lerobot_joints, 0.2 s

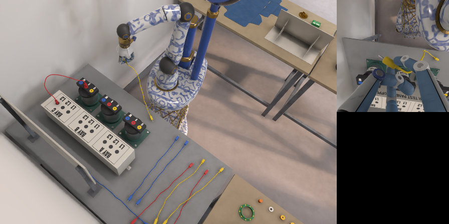R joints 20 -23 -32 128 -17 72 -99, 159 -237 280, -5 -7 -100, 59 80 -8, 19, tips 0 28 100, 13 2 145, -11 1 142. Torso joints 511. Base. Camera 1003 319 1488, -47 -13 -87, -42 91 8
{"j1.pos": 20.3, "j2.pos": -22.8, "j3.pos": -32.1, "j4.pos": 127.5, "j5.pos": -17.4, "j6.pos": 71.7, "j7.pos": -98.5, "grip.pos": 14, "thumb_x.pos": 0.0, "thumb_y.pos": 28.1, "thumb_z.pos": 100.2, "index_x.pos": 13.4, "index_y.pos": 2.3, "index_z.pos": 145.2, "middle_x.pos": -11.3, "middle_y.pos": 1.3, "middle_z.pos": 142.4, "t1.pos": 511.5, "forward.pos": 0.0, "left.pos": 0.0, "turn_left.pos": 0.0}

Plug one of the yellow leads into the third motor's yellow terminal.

{"j1.pos": 19.9, "j2.pos": -20.4, "j3.pos": -34.8, "j4.pos": 125.4, "j5.pos": -15.5, "j6.pos": 71.4, "j7.pos": -100.6, "grip.pos": 3, "thumb_x.pos": 0.0, "thumb_y.pos": 28.1, "thumb_z.pos": 100.2, "index_x.pos": -0.4, "index_y.pos": 1.0, "index_z.pos": 138.7, "middle_x.pos": 3.6, "middle_y.pos": -0.9, "middle_z.pos": 134.3, "t1.pos": 511.5, "forward.pos": 0.0, "left.pos": -0.1, "turn_left.pos": 0.0}
